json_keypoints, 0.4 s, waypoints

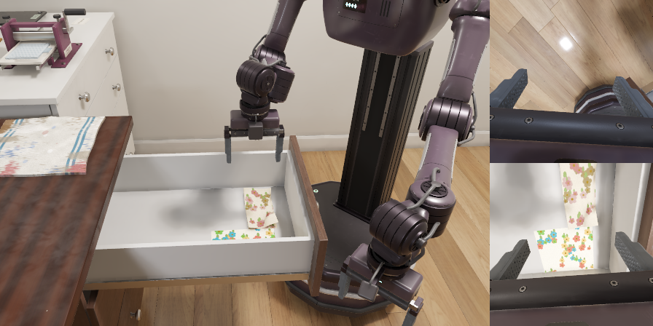R 446 -85 749, 0 -1 -100, -70 71 0, 110. L 592 327 676, 0 0 -100, 0 -100 0, 110. Camera 1093 452 1331, -61 -53 -58, -66 75 1
{"right": {"points": [445.9, -84.1, 868.6, 491.3, -130.8, 748.8, 399.8, -38.7, 748.5]}, "left": {"points": [592.8, 326.9, 796.0, 592.5, 261.9, 676.0, 592.5, 391.9, 676.0]}}

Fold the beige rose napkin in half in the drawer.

{"done": true}
